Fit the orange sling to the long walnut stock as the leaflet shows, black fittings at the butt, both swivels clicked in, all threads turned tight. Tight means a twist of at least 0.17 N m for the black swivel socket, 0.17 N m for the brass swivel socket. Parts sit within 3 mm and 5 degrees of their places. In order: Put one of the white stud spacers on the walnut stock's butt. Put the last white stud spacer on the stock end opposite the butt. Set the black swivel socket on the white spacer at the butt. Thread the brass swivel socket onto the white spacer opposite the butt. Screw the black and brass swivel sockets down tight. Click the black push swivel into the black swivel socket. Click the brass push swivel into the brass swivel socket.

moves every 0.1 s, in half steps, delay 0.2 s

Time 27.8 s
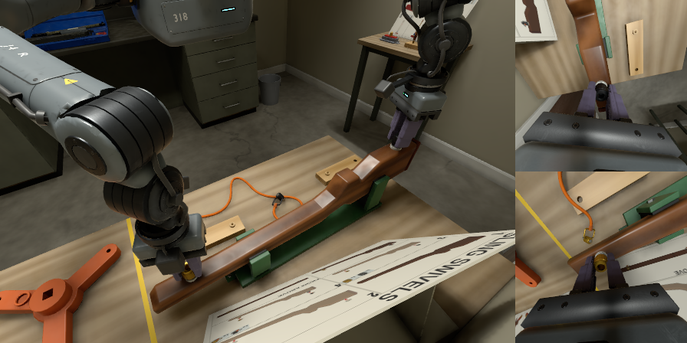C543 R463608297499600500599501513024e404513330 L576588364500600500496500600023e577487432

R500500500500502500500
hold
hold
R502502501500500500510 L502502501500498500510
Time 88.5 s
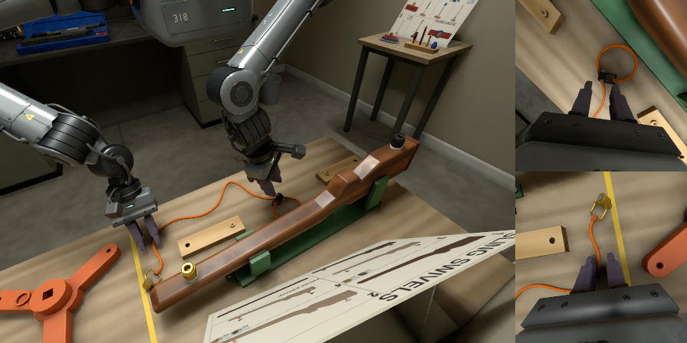C543 R429630324520591464412500452023e352520348 L504618358522596514461522411034e528511395

hold
hold
hold
hold
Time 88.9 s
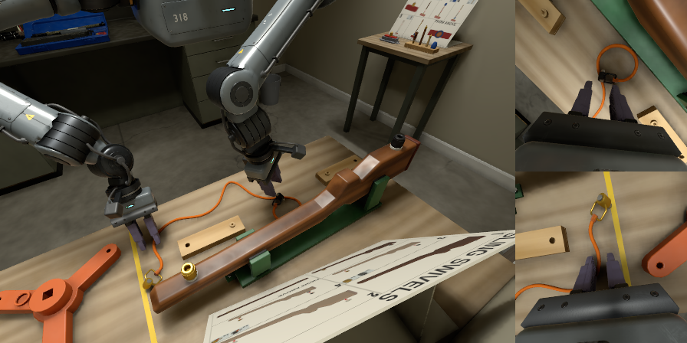C543 R429630324520591464412500452023e352520348 L504618358522596514461522411034e528511395

hold
hold
hold
hold
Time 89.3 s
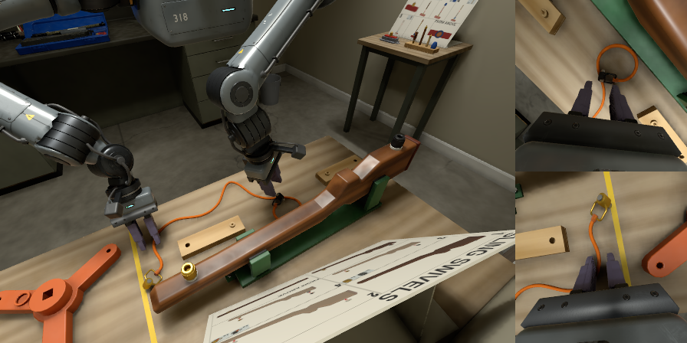C543 R429630324520591464412500452023e352520348 L504618358522596514461522411034e528511395

hold
hold
hold
hold
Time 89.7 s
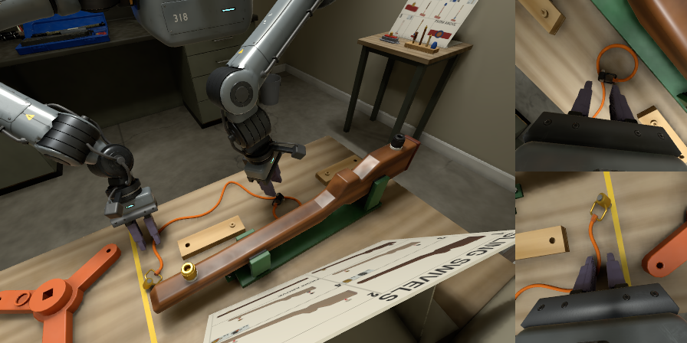C543 R429630324520591464412500452023e352520348 L504618358522596514461522411034e528511395

hold
hold
hold
hold
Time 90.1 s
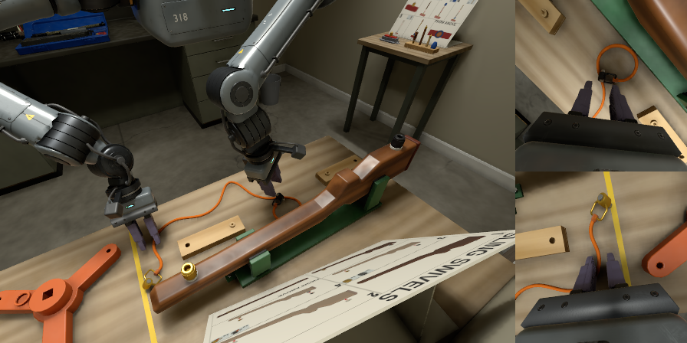C543 R429630324520591464412500452023e352520348 L504618358522596514461522411034e528511395

hold
hold
hold
hold
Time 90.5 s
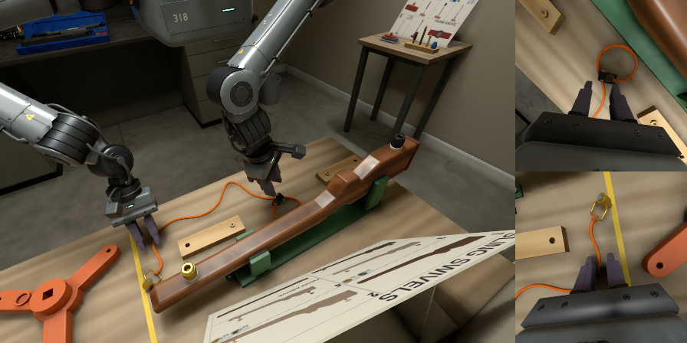C543 R429630324520591464412500452023e352520348 L504618358522596514461522411034e528511395

hold
hold
hold
hold
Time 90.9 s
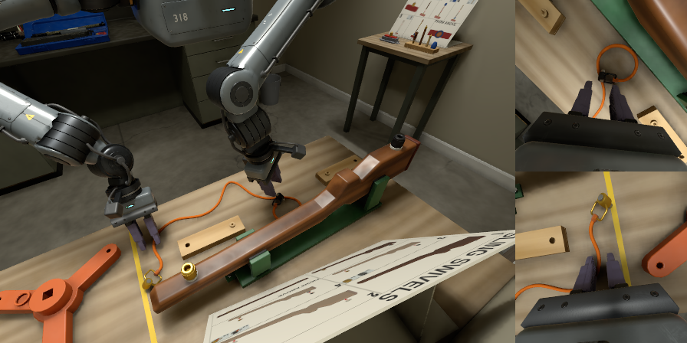C543 R429630324520591464412500452023e352520348 L504618358522596514461522411034e528511395

hold
hold
hold
hold
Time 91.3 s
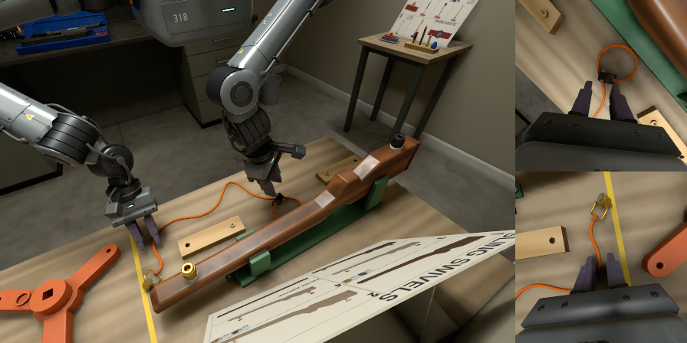C543 R429630324520591464412500452023e352520348 L504618358522596514461522411034e528511395

hold
hold
hold
hold
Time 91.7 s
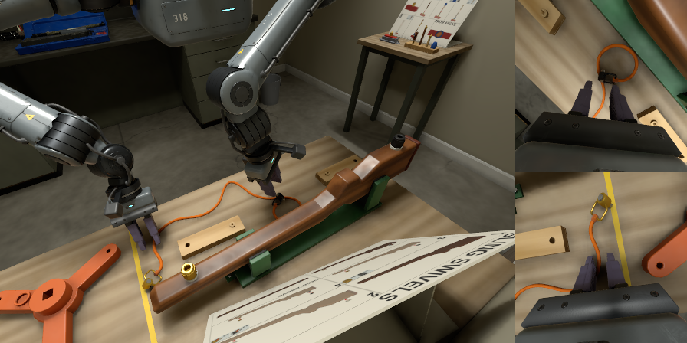C543 R429630324520591464412500452023e352520348 L504618358522596514461522411034e528511395

hold
hold
hold
hold
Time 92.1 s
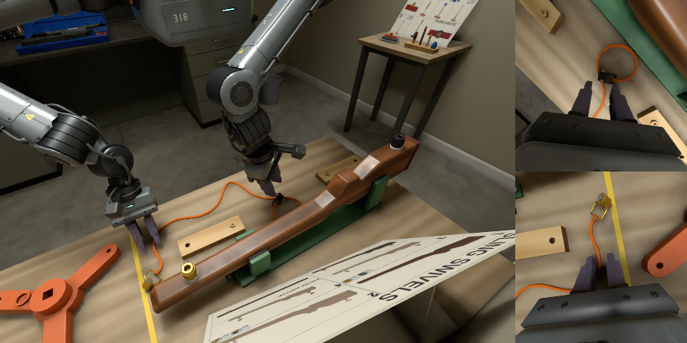C543 R429630324520591464412500452023e352520348 L504618358522596514461522411034e528511395

hold
hold
hold
hold
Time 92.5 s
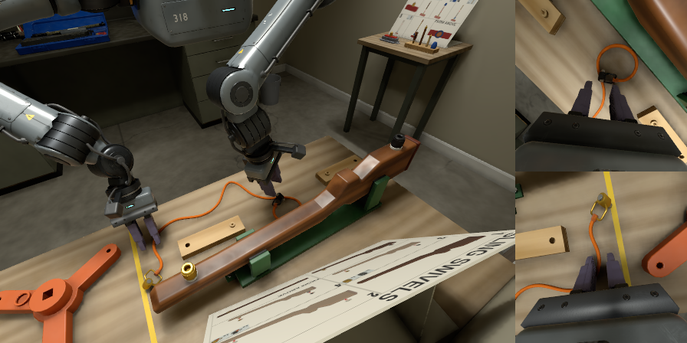C543 R429630324520591464412500452023e352520348 L504618358522596514461522411034e528511395

hold
hold
hold
hold
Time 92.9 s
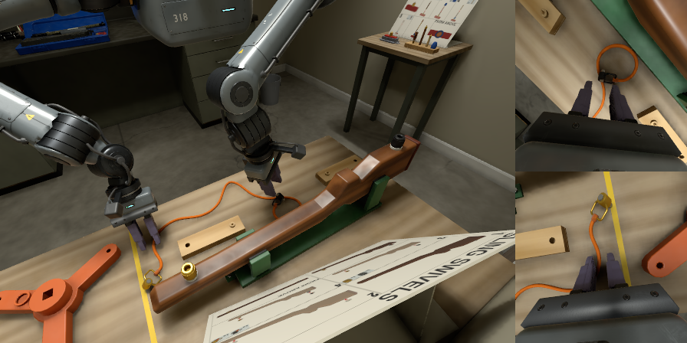C543 R429630324520591464412500452023e352520348 L504618358522596514461522411034e528511395

hold
hold
hold
hold
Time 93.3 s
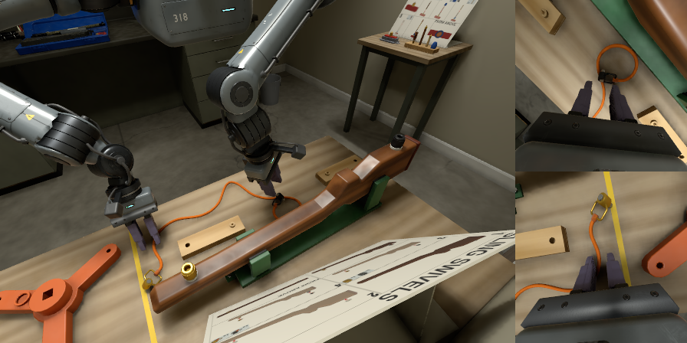C543 R429630324520591464412500452023e352520348 L504618358522596514461522411034e528511395

hold
hold
hold
hold
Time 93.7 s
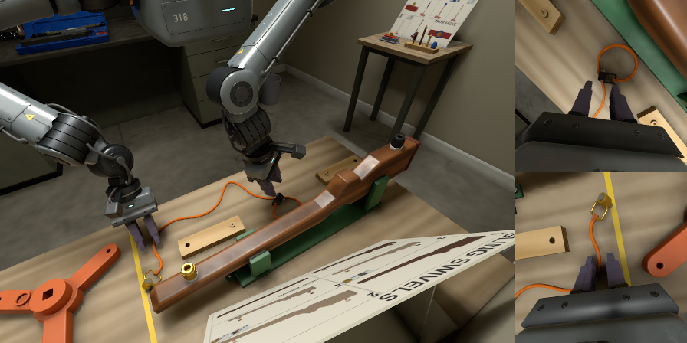C543 R429630324520591464412500452023e352520348 L504618358522596514461522411034e528511395

hold
hold
hold
R500488500
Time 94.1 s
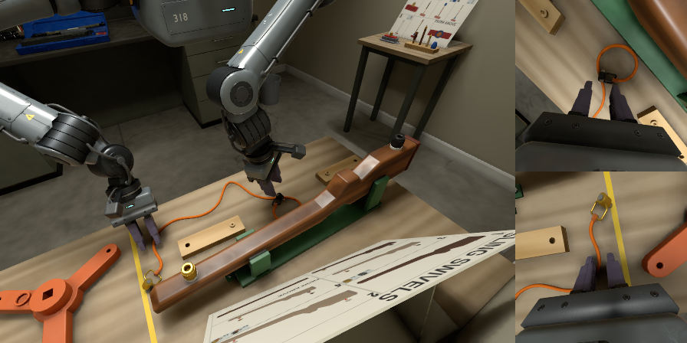C543 R429630324520591464412500452023e352520348 L504618358522596514461522411034e528511395

R500476500499498502500
R501466498498490509500
R505460491498478519500
R516462470499468527500
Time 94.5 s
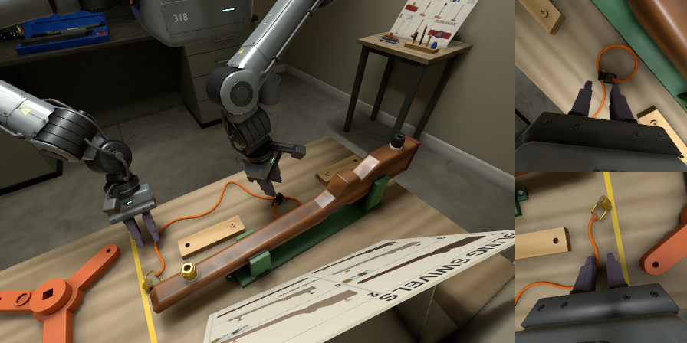C543 R429625324518592464414497449023e351519348 L504619358522596514461522411034e528511395

R527464445499460534500
R535466433500456536500e589472448
R536468431502454537500
R530480439503456538500
